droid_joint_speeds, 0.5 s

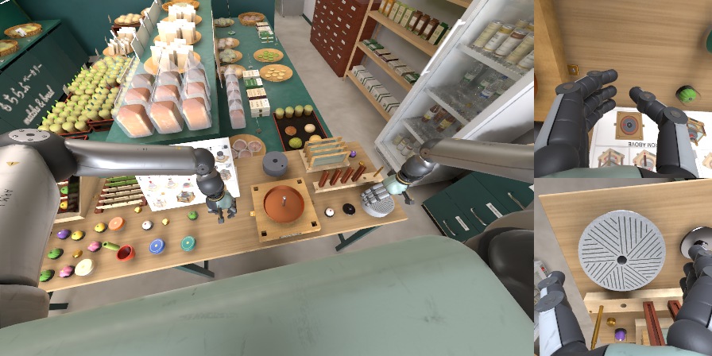R joints 83 77 -124 80 -49 4 6, 392 -603 80, 0 -1 -100, 0 100 -1, 126, tips 0 -87 138, 23 86 139, 0 86 140, -23 86 139. L joints 85 23 -118 102 -62 -11 78, 443 101 110, -1 0 -100, 0 100 0, 16, tips 0 18 145, 23 -16 146, 0 -16 146, -23 -17 146. Torso joints 928. Base. Camera 124 -16 802, 54 -10 -83, -19 -98 0

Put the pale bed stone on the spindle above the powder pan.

[-0.16, -0.10, -0.01, -0.12, 0.16, 0.05, 0.03, 0.00, 0.000, 0.000, 0.000, 0.000, 0.000, 0.000, 0.000, 0.000, 0.000, 0.000, 0.000, 0.000, 0.00, 0.00, 0.00, 0.00, 0.00, 0.00, 0.00, 0.87, 0.000, 0.000, 0.000, 0.000, 0.000, 0.000, 0.000, 0.000, 0.000, 0.000, 0.000, 0.000, 0.000, 0.000, 0.000, 0.000]
